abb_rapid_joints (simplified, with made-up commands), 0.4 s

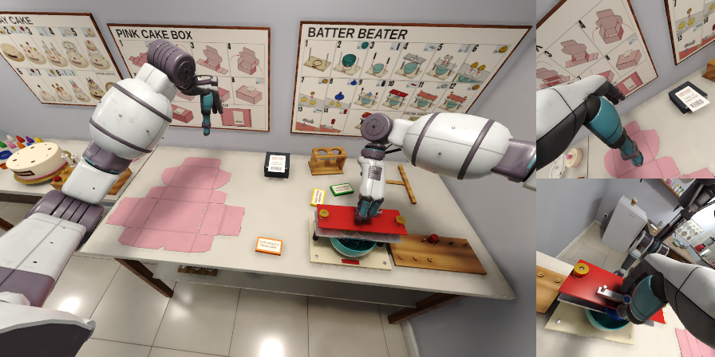R joints 86 48 -96 95 115 -98 -124, 530 -246 189, -4 2 -100, -99 16 4, 28, tips 22 33 153, 33 81 154, 9 83 154. L joints 53 39 -26 103 39 -92 28, 743 286 349, 0 0 -100, -100 0 0, 119, tips 21 13 152, 30 -130 154, 6 -130 154. Torso joints 568. Base. Camera 106 10 748, 68 8 -73, 12 -99 0
T_ROB_R: MoveAbsJ [86.1,48.1,-96.0,94.8,114.8,-98.3,-124.4], v10, fine, tool0;
T_ROB_R: g_MoveTo 28.4;
T_ROB_R: Set_thumb [22.0,33.3,152.7];
T_ROB_R: Set_index [33.1,81.2,153.8];
T_ROB_R: Set_middle [8.8,83.1,154.3];
T_ROB_L: MoveAbsJ [52.9,38.7,-26.3,102.7,38.6,-92.4,28.4], v10, fine, tool0;
T_ROB_L: g_MoveTo 119.0;
T_ROB_L: Set_thumb [21.4,13.5,151.9];
T_ROB_L: Set_index [29.9,-129.6,153.6];
T_ROB_L: Set_middle [5.8,-130.1,154.5];
Set_torso [568.5];
Set_base [0.0,0.0,0.0];

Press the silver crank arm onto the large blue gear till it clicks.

T_ROB_R: MoveAbsJ [86.9,47.4,-95.5,93.9,116.0,-100.4,-123.5], v40, fine, tool0;
T_ROB_R: g_MoveTo 28.6;
T_ROB_R: Set_thumb [21.9,32.7,152.8];
T_ROB_R: Set_index [33.2,82.4,154.8];
T_ROB_R: Set_middle [8.8,82.6,154.2];
Set_base [0.0,0.1,0.0];
